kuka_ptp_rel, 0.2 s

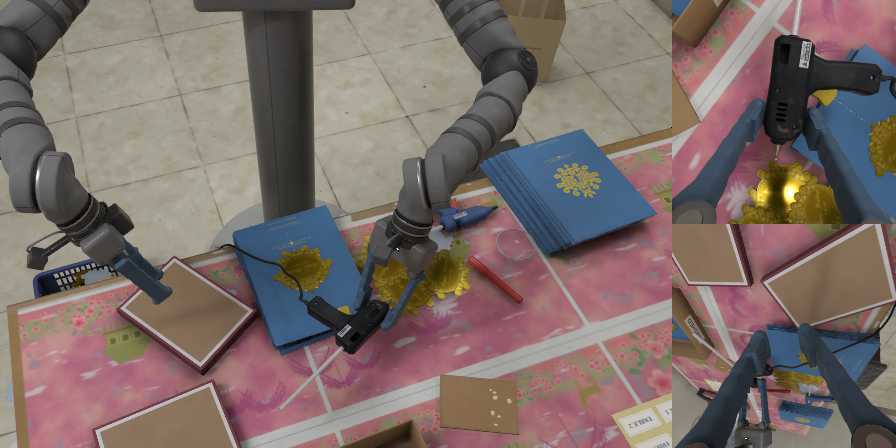R joints 70 36 -63 70 -120 98 60, 660 -190 187, 7 43 -90, -87 -42 -26, 32. L joints 54 33 -56 82 -145 84 -31, 670 162 101, 33 -28 -90, -70 -71 -4, 42. Camera 1278 51 1109, -62 4 -78, 5 100 1

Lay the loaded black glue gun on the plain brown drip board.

R: PTP_REL {A1 0.00, A2 0.03, A3 0.00, A4 0.05, A5 0.01, A6 -0.01, A7 0.03}
L: PTP_REL {A1 0.59, A2 0.93, A3 1.17, A4 -4.52, A5 -0.14, A6 -0.98, A7 1.96}
L: GRIP(31.8)
